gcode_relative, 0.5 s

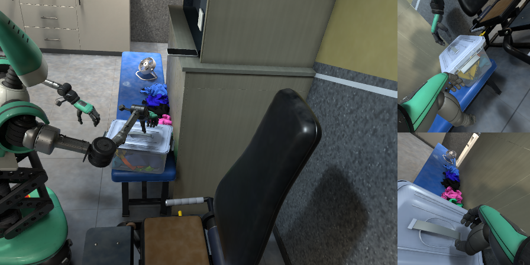R 707 -66 237, 9 3 -100, 77 64 9, 40, tips 15 19 125, 21 74 125, 4 74 126, -13 75 122, -28 76 110. L 477 197 164, 9 -8 -99, -69 71 -12, 73, tips 15 -3 124, 21 -91 125, 4 -91 125, -13 -91 122, -28 -93 108. Base. Camera 45 -1360 1300, 50 64 -59, 83 -55 11

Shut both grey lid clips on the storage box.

T1 G91 G1 X35.1 Y-35.9 Z0.1 A5.1 B-1.5 C-19.3 S40.1
T2 G91 G1 X-66.4 Y-52.1 Z-42.1 A-1.7 B-1.4 C10.1 S73.1
